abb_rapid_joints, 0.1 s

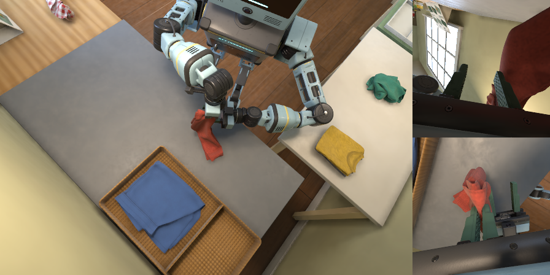R joints 145 3 -85 61 -75 104 -49, 567 3 228, 1 1 -100, -94 -33 -1, 6. L joints 105 45 -84 116 151 -1 103, 521 -12 135, 32 -95 -1, 95 32 2, 45. Torso joints 294. Base. Camera 981 25 1041, -37 0 -93, -34 93 14
T_ROB_R: MoveAbsJ [144.9,3.1,-85.3,60.5,-74.6,104.3,-49.2], vmax, fine, tool0;
T_ROB_R: g_MoveTo 6.1;
T_ROB_L: MoveAbsJ [105.2,44.8,-83.7,116.3,151.2,-0.6,102.6], vmax, fine, tool0;
T_ROB_L: g_MoveTo 45.2;
Set_torso [294.5];
Set_base [0.0,0.0,0.0];

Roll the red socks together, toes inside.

T_ROB_R: MoveAbsJ [144.8,4.5,-85.0,63.6,-74.2,104.2,-47.4], vmax, fine, tool0;
T_ROB_R: g_MoveTo 3.0;
Set_base [-0.1,0.0,0.0];
